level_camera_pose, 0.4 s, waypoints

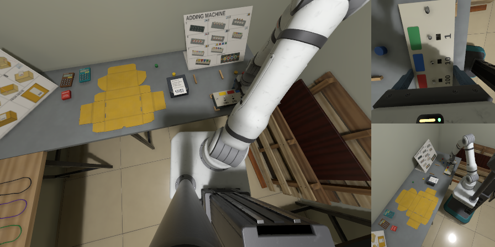R 319 654 444, -1 100 -1, 22 -1 -98, 99. Base. Camera 696, 0 93 36, 100 0 0
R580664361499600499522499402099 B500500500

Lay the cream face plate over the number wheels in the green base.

R580664361499600499522499402110
